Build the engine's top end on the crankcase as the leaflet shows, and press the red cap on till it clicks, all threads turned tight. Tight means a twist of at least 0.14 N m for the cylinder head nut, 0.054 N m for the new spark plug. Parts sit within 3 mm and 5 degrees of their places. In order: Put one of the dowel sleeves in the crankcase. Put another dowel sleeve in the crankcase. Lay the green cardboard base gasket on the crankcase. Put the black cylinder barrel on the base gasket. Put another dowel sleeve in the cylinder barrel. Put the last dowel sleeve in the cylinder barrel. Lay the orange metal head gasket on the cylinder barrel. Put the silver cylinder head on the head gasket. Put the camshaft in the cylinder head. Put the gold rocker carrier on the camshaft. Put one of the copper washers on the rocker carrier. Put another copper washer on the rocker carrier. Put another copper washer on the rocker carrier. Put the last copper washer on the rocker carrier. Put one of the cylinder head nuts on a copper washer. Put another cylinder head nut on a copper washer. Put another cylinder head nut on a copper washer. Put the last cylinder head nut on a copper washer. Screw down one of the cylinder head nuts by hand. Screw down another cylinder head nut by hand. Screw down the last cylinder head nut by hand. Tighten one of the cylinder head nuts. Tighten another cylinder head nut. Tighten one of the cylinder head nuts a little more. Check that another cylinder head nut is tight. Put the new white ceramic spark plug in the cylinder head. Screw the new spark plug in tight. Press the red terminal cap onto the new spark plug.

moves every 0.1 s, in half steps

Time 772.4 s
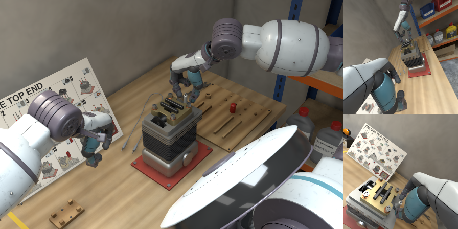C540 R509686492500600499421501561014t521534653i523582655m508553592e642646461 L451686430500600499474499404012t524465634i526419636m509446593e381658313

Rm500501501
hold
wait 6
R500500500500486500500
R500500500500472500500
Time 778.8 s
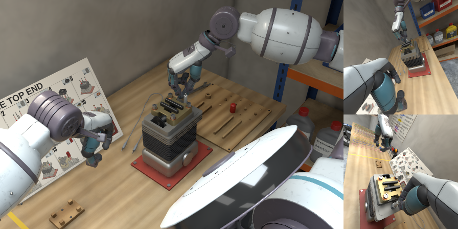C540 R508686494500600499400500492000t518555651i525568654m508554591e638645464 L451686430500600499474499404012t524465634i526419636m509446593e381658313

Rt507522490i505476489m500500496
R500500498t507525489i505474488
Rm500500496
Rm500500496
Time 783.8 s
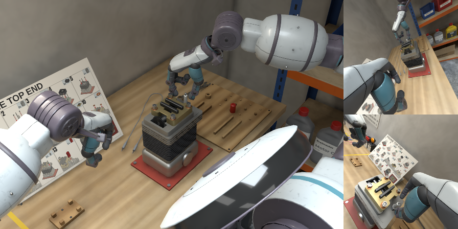C540 R508686494500600499407501537016t522534653i522587655m509554593e642646461 L451686429500600499474499404012t524465634i526419636m509446593e381658313

R500500500500530500500i501495500
R498500500502530500500
R500500498502528500500
R500500498500518500500
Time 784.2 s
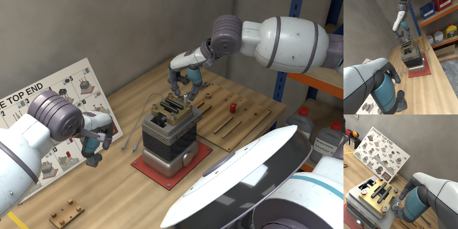C540 R508686494500600499417501555014t522534653i523582655m509554593e642644461 L451686430500600499474499404012t524465634i526419636m509446593e381658313

R500500500500506500500
hold
hold
Ri500497500
Rt500504500i501494500
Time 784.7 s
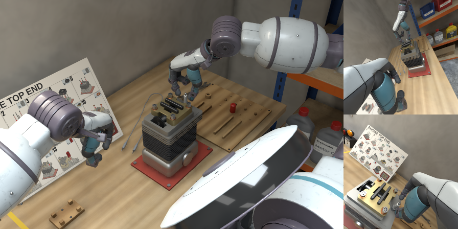C540 R508686494500600499418501558014t522534653i523582655m509554593e642644461 L452686430500600499474499404012t524465634i526419636m509446593e381658313

Ri501494500
Rt500504500i501494500
Rt500499500i500494500
Ri500494500
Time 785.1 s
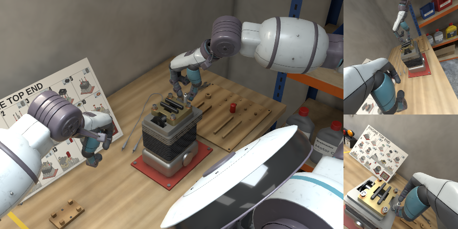C540 R508686494500600499418501558007t522537653i524574655m509554593e642644461 L452686430500600499474499404012t524465634i526419636m509446593e381658313

Ri501494500
Ri501494500
Rt500502500i500496500
Rt500510498i501491497m500500498
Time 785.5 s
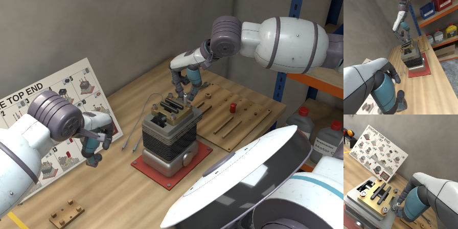C540 R508686494500600499418501558005t521536653i525567656m509554593e642644461 L451686430500600499474499404012t524465634i526419636m509446593e381658313

Rt500502500i500497499m499500500
Rt500507499i501493498m500500499
Rt502516495i503485494m500500497
Rt503525491i505475489m501500496
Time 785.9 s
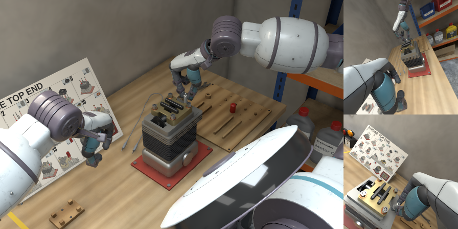C540 R508686494500600499418501558000t521539653i525563654m508554591e642644461 L452686430500600499474499404012t524465634i526419636m509446593e381658313

Rt503526491i505475488m500500496
Rt504528489i505473486m500500496
Rm500500496
Rt507521492i505473487m500500496
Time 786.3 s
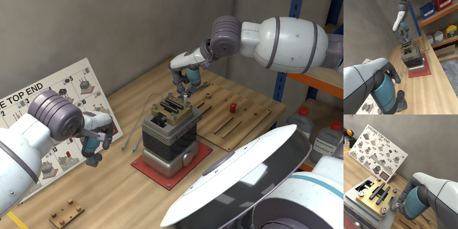C540 R508686495500600499418501558000t517549650i526559653m509555586e642644461 L451686430500600499474499404012t524465634i526419636m509446593e381658313

R501496496i505474487m500500496
Rt505494504i499506502m500500509
R500500498t505497504m500500510
Rt505500503
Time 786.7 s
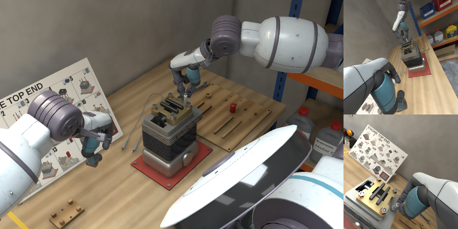C540 R508686495500600499418501558000t517547652i526563655m509554591e642644461 L451686430500600499474499404012t524465634i526419636m509446593e381658313

Rt504503501
Rt505504499i501495498
R500500500t506516495i503482494m500500497
Rt507526489i505473487m500499496
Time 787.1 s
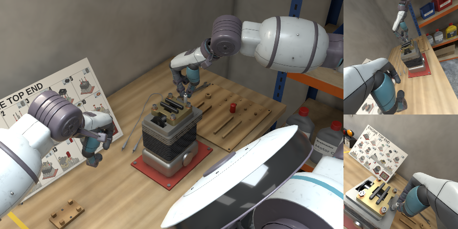C540 R508686495500600499418501558000t518549652i526562654m509555592e642644461 L452686430500600499474499404012t524465634i526419636m509446593e381658313

Rt507529487i505470485
R498500498i505471485m500500496
Rm500500496
Rm500500496
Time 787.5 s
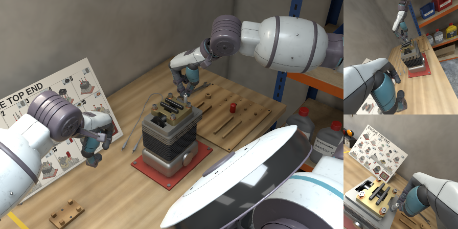C540 R508686495500600499418501558000t516552651i526560654m509554587e642643461 L451686430500600499474499404012t524465634i526419636m509446593e381658313

Rt509522491i504477489m500499499
Rt507505497i500498498m500500503
Rt506487502i498515501m500500507
Rt506483502i497520502m500501507
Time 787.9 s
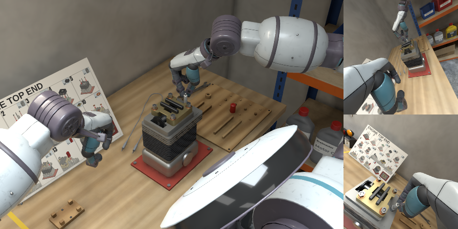C540 R508686495500600499418501558000t516549651i526563654m509554589e642643461 L451686430500600499474499404012t524465634i526419636m509446593e381658313

Rt505485502i497519501
Rt504489501
hold
Rt500499500i500501500
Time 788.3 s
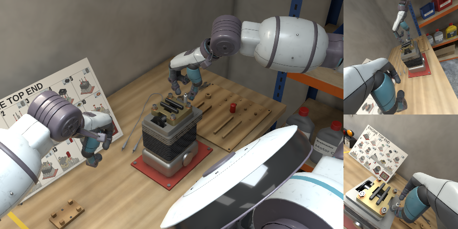C540 R508686495500600499418501558015t522533653i523582655m509554593e642643461 L451686429500600499474499404012t524465634i526419636m509446593e381658313

hold
hold
Rt500501500
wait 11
R500500500500494500500
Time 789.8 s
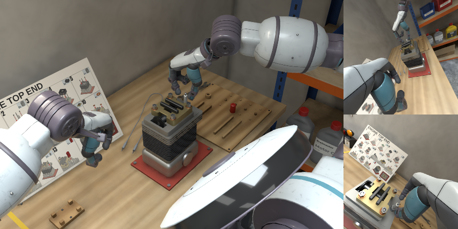C540 R508686495500600499418501557014t522534653i523582655m509554593e642643461 L451686430500600499474499404012t524465634i526419636m509446593e381658313

R500500500500488500500
R500500500500484500500
R500500500500484500500
R500500500500484500500
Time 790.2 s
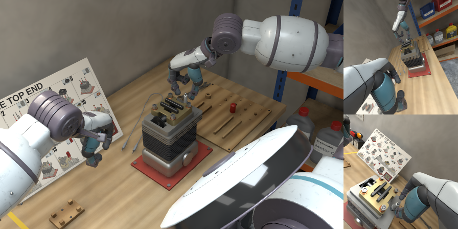C540 R508686495500600499412501548014t522534653i523582655m509554593e642645461 L452686430500600499474499404012t524465634i526419636m509446593e381658313

R500500500500484500500
R500500500500484500500
R500500500500484500500
R500500502500484500500
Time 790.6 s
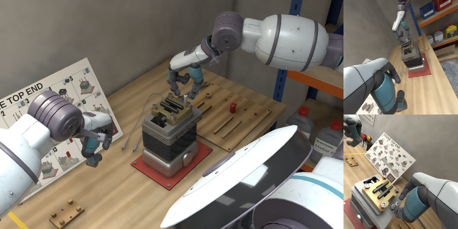C540 R508686495501600500407501537014t522534653i523582655m509554593e642645461 L451686430500600499474499404012t524465634i526419636m509446593e381658313

R500500500500484500500
R500500500498484500500
R500500500498484500500
hold
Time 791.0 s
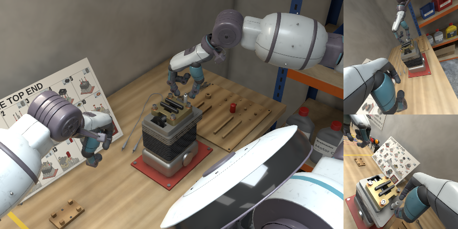C540 R508686495500600499404501527014t522534653i523582655m509554593e642646462 L451686430500600499474499404012t524465634i526419636m509446593e381658313

hold
hold
R501488508t500497500i500503500
R507480517
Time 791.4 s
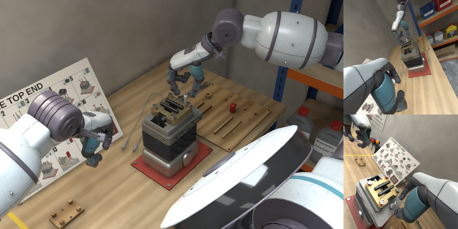C540 R508685496500600499404501526014t522534653i523582655m509554593e642645462 L451686430500600499474499404012t524465634i526419636m509446593e381658313

R521488531500504500500
R540508544500508500500
R558534555502512500500i499501500
R569552560502516500500
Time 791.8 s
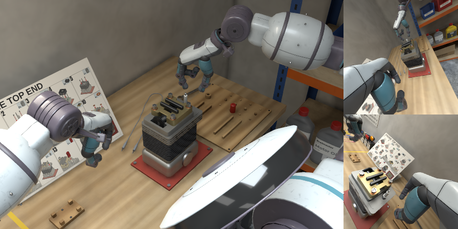C540 R517687505500600499405501532018t521531653i523585655m509554593e645651461 L451686429500600499474499404012t524465634i526419636m509446593e381658313

R571562561500518500500
R571562559500518500500
R571564559502518500500
R571564559502518500500
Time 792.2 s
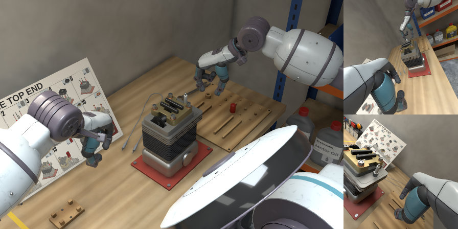C540 R531700518499600499410500544018t522531653i522585655m509554593e652671458 L451686430500600499474499404012t524465634i526419636m509446593e381658313

R571562559502518500500
R571562559502518498500e517570479
R571562559502518498500e513560480
R571562559502518498500e511554480
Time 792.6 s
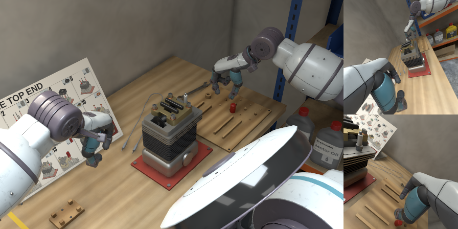C540 R545713530499600500417500555018t522531653i522585655m509554593e656687453 L451686430500600499474499404012t524465634i526419636m509446593e381658313

R571562559502518500500e511552478
R570562557502516498500
R557550547502514498500
R540536534502510500500
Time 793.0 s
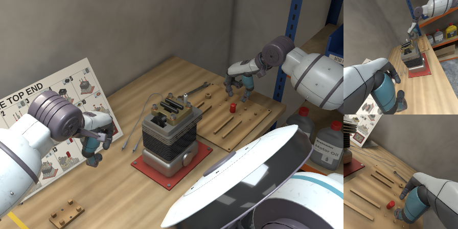C540 R558724541500600500423500564018t522531653i522585655m509554593e658696449 L452686430500600499474499404012t524465634i526419636m509446593e381658313

R521518519502506500500
hold
hold
hold
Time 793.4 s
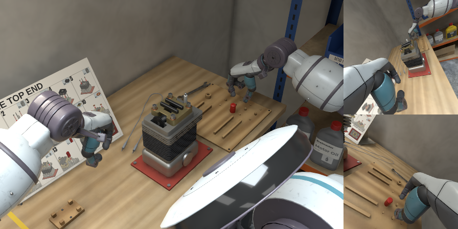C540 R560726542500600500424499565018t522531653i522585655m509554593e658698448 L451686429500600499474499404012t524465634i526419636m509446593e381658313

hold
hold
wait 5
R481504485
R467508471
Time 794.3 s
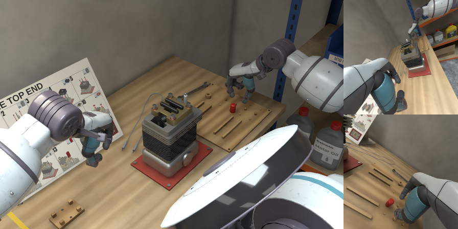C540 R557726540500600500424499565018t522531653i522585655m509554593e658698448 L452686430500600499474499404012t524465634i526419636m509446593e381658313

R467518473
R481524483
R493530493498500500500
R498530498
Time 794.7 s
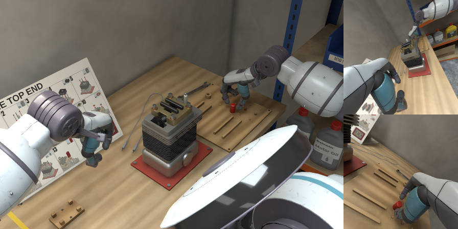C540 R554731537500600500424500565018t522531653i522585655m509554593e658698448 L451686430500600499474499404012t524465634i526419636m509446593e381658313

R500520500
hold
hold
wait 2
Rt500503500i501496500
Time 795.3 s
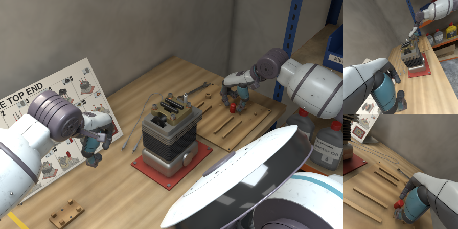C540 R554733537500600500424500565018t522531653i522585655m509554593e658699448 L451686430500600499474499404012t524465634i526419636m509446593e381658313

Rt500505500i501495500
Ri501495500
Rt500504500i500495500
Rt500504500i500495500
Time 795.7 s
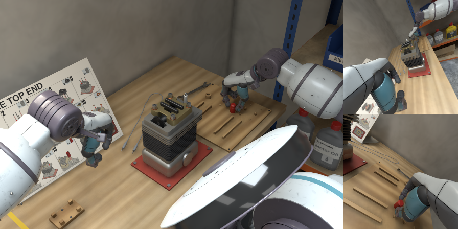C540 R554733537500600500424500565011t522536653i523580655m509554593e658699448 L451686430500600499474499404012t524465634i526419636m509446593e381658313

Ri500495500
Rt500504500i501495500
Rt500502499i501497499
Rt500507498i501493498m500500497
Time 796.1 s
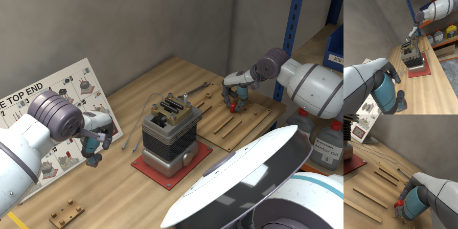C540 R554733537500600500424500565007t522538653i524576655m509554593e658699448 L451686430500600499474499404012t524465634i526419636m509446593e381658313

Rt501512496i502488496m500499496
Rt501514496i502487496
Ri502487496m500500496
Rm500500496
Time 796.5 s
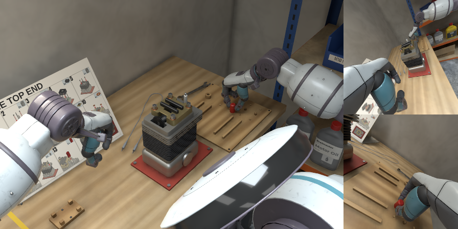C540 R554733537500600500424500565005t521539653i524575655m509554589e658699448 L451686430500600499474499404012t524465634i526419636m509446593e381658313

Rm500500496
Rm500500496
R500498500
R500492500t502513497m500500496
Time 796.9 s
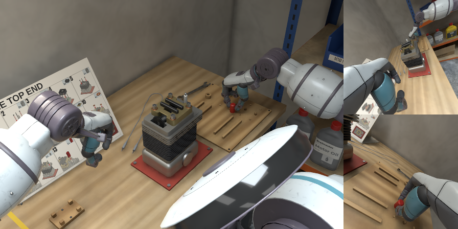C540 R554733537500600500424500565005t521539653i524575655m509554584e658699448 L451686430500600499474499404012t524465634i526419636m509446593e381658313

R500480500
R500464500m500500497
R497448496
R493436493m500501498
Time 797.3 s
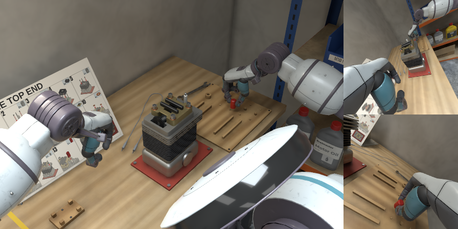C540 R554726537500600500424500565005t522539653i524575655m509554580e658697449 L452686430500600499474499404012t524465634i526419636m509446593e381658313

R483426483
R468418469
R454416455
R447416450
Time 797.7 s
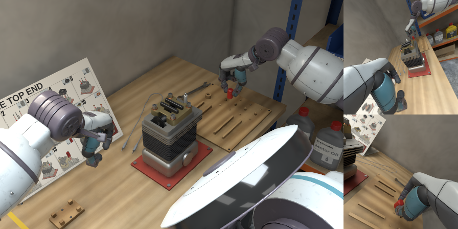C540 R548710531500600500424500565005t522539653i524575655m509555579e656690452 L452686430500600499474499404012t524465634i526419636m509446593e381658313

R442422445
R442428443
R440430441
R440430441
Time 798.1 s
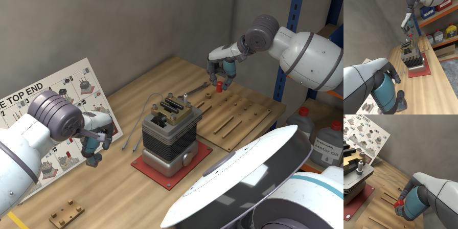C540 R536695520500600500424500565005t522539653i524575655m509555579e654677456 L452686430500600499474499404012t524465634i526419636m509446593e381658313

R440428441
R440428441
R440430441
R439430439e469416511
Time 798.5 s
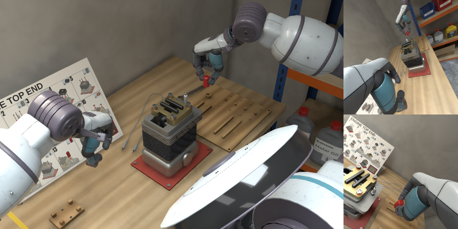C540 R524680507501600500424500565005t522539653i524575655m509555579e649658459 L451686430500600499474499404012t524465634i526419636m509446593e381658313

R439434437e467420510
R435444436e464416506
R442468445
R461500462
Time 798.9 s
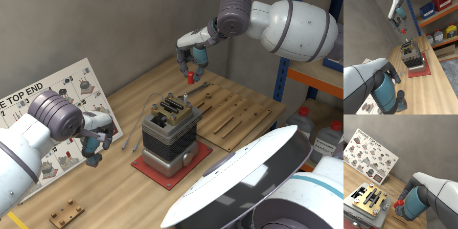C540 R512669495501600501424500565005t522539653i524575655m509555579e642641460 L451686429500600499474499404012t524465634i526419636m509446593e381658313

R481524483
R495528497
R502518500
R502508500
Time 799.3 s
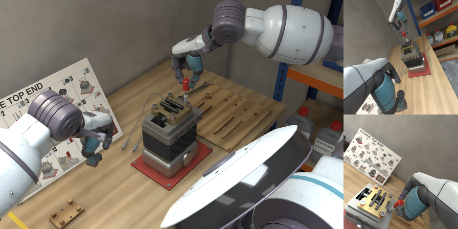C540 R509673492500600500424500565005t522539653i524575655m509555579e641641461 L452686430500600499474499404012t524465634i526419636m509446593e381658313

hold
hold
hold
Rt503513496m500501499
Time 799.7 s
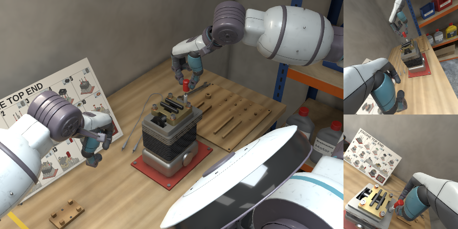C540 R509673492500600500424500565005t522539653i524575655m509555579e641641461 L451686430500600499474499404012t524465634i526419636m509446593e381658313

hold
hold
hold
hold
R498502500
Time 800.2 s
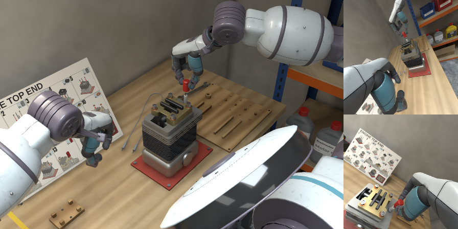C540 R509673492500600500424500565006t523540653i524575655m509556578e641641461 L451686430500600499474499404012t524465634i526419636m509446593e381658313

R498506500502500502500
R498510500503500504500
R500510502
R500510502
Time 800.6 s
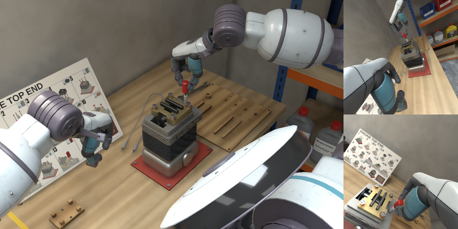C540 R509675492498600501424498565006t523540653i524575655m509556578e642643461 L451686430500600499474499404012t524465634i526419636m509446593e381658313

R500510500
R500512500
R500510500
R500510500
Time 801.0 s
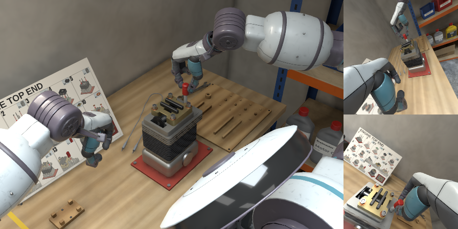C540 R509677493499600501424498565006t523540653i524575655m509556578e642644461 L451686430500600499474499404012t524465634i526419636m509446593e381658313

R500510500
R500512500
R500510500
R500510500
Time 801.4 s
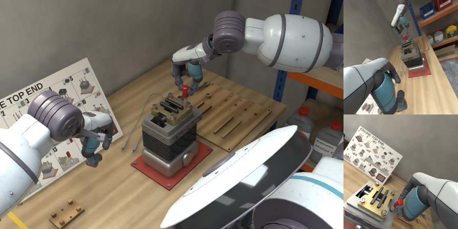C540 R509679493499600501424498565006t523540653i524575655m509556578e643645461 L451686430500600499474499404012t524465634i526419636m509446593e381658313

R500510500
R500512500
R500512500
R500510500
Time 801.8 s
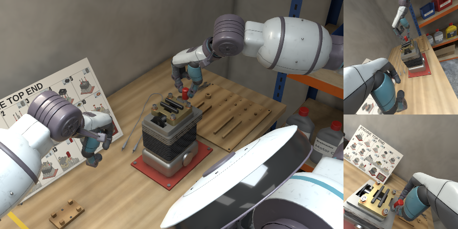C540 R509682492498600501424498565006t523540653i524575655m509556578e643646461 L451686430500600499474499404012t524465634i526419636m509446593e381658313

hold
hold
Rt501516495i502483494m500500501
Rt502525491i504474490
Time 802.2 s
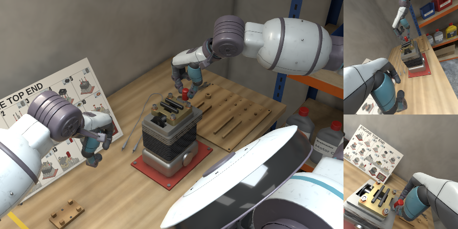C540 R509682492498600501424498565006t523540653i524575655m509556579e643646461 L451686429500600499474499404012t524465634i526419636m509446593e381658313

Rt503529489i506471488
Rt503529489i505470487
Rt503529489
hold
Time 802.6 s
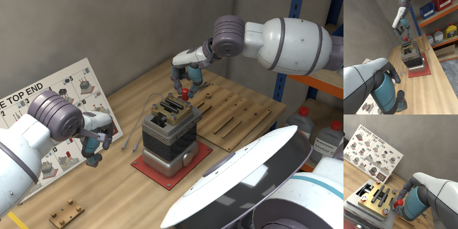C540 R509682492498600501424498565004t521541652i529574655m509556579e643646461 L452686429500600499474499404012t524465634i526419636m509446593e381658313

hold
Rt509528490i498471487m500500499
R500504500
R500506500t513526491i499474488
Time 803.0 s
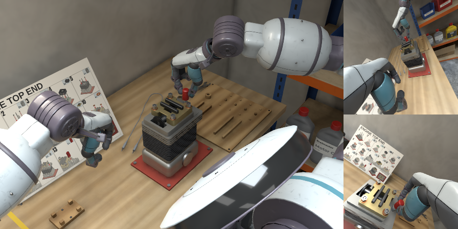C540 R509682492498600501424498565004t518540652i525574655m509556578e643646461 L451686429500600499474499404012t524465634i526419636m509446593e381658313

R502508502t512528490
R502510502t511530489i505472488
R500512502t508530488i505472488
R498514500t505530488
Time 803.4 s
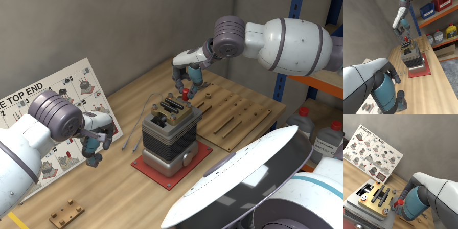C540 R509682492498600501424498565005t524540653i524574654m509556578e643646461 L452686429500600499474499404012t524465634i526419636m509446593e381658313

R498516500
R500518500
R500520502
R500522502
